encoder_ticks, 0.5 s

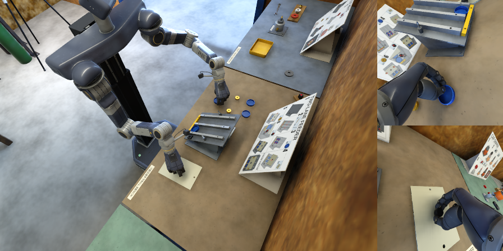R joints 7 16 -11 100 -21 -88 38, 503 -251 28, 0 0 -100, 79 -61 0, 19, tips 15 29 124, 23 62 126, 6 64 125, -10 40 65, -21 39 59. L joints 72 56 -93 95 71 -56 -26, 477 224 17, 0 0 -100, -70 71 0, 0, tips 15 -39 124, 24 -53 125, 6 -51 125, -10 -43 56, -22 -42 51. Torso joints 620. Base. Camera 811 -484 1008, -35 41 -84, 84 53 -10
2126,2230,1918,3191,1811,1051,2480,19,15,29,124,23,62,126,6,64,125,-10,40,65,-21,39,59,2865,2682,990,3130,2852,1408,1756,0,15,-39,124,24,-53,125,6,-51,125,-10,-43,56,-22,-42,51,620,0,0,2048

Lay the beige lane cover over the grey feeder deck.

2127,2251,1920,3231,1825,1012,2443,3,17,47,119,22,53,122,6,55,121,-10,40,59,-21,40,55,2875,2693,1007,3184,2830,1391,1814,0,15,-51,120,23,-47,123,5,-45,122,-10,-42,56,-21,-42,51,620,0,0,2048
